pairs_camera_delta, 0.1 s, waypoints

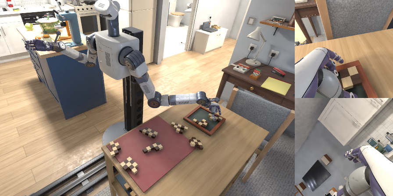R -693 -333 1098, 31 45 -84, -88 -19 -43, 96, tips 15 -12 123, 21 106 124, 4 106 125, -13 107 122, -28 104 102. L 513 135 1274, 34 91 23, -69 40 -60, 55, tips 15 1 125, 15 -95 126, 6 -43 72, -10 -41 61, -22 -40 56. Base. Camera 883, 5 -80 -60

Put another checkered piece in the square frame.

R: position x=+0 y=+0 z=+0 | L: position x=+0 y=+0 z=+0 grip=-1 thumb thumb_x=+0 thumb_y=+0 thumb_z=+0 index index_x=+0 index_y=+0 index_z=+0 middle middle_x=+0 middle_y=+0 middle_z=+2 ring ring_x=+0 ring_y=+0 ring_z=+3 little little_x=+1 little_y=+1 little_z=+3 | base forward=+0 left=+0 turn_left=-0.1
